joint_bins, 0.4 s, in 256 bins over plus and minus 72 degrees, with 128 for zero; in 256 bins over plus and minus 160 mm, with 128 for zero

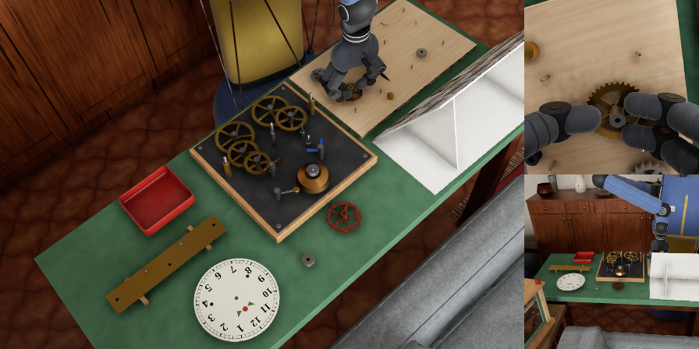R joints 115 23 -114 123 -66 12 -81, 601 -25 847, -1 0 -100, -2 -100 0, 18, tips 0 -21 158, 15 20 160, -15 20 160. Torso joints 550. Camera 1396 -490 1929, -52 13 -84, 39 91 -10

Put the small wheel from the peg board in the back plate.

128 128 128 128 128 127 128 28 128 131 127 128 126 128 128 126 128 128
